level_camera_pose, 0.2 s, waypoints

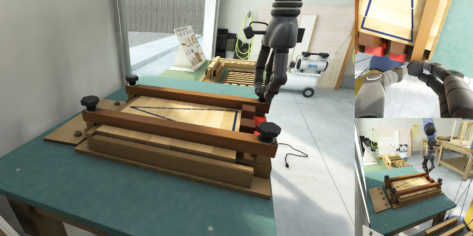R 240 185 515, -1 100 0, 13 0 99, 25, tips 0 -24 176, 15 26 178, -15 20 176. Base. Camera 310, 0 46 89, 100 -1 0
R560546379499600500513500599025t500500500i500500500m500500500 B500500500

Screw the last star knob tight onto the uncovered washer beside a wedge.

R560546378499600500549500587010t500521492i500481494m500488496
